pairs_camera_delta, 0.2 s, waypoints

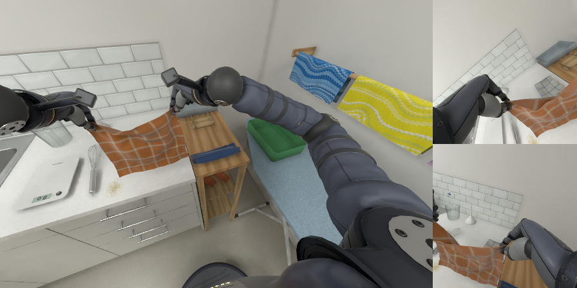R -134 -106 466, -54 50 67, -32 -86 39, 0, tips 12 41 125, 17 50 125, 6 45 63, -10 43 56, -22 41 51. L -341 -54 415, -10 44 89, 32 86 -39, 0, tips 15 -38 125, 17 -51 126, 6 -45 63, -10 -43 56, -22 -41 51. Base. Head -20 46. Camera 1493, 0 -70 -72

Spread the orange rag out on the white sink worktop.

R: position x=+5 y=+12 z=-4 rotation rx=-1.5 ry=+0.4 rz=-0.4 thumb thumb_x=+6 thumb_y=+25 thumb_z=-11 index index_x=+5 index_y=-23 index_z=-11 middle middle_x=+0 middle_y=+0 middle_z=+0 ring ring_x=+0 ring_y=+0 ring_z=+0 little little_x=+0 little_y=+0 little_z=+0 | L: position x=+3 y=+12 z=-5 rotation rx=-1.0 ry=+1.4 rz=-0.7 thumb thumb_x=+3 thumb_y=-27 thumb_z=-12 index index_x=+5 index_y=+24 index_z=-11 middle middle_x=+0 middle_y=+0 middle_z=+1 ring ring_x=+0 ring_y=+0 ring_z=+0 little little_x=+1 little_y=+1 little_z=+1
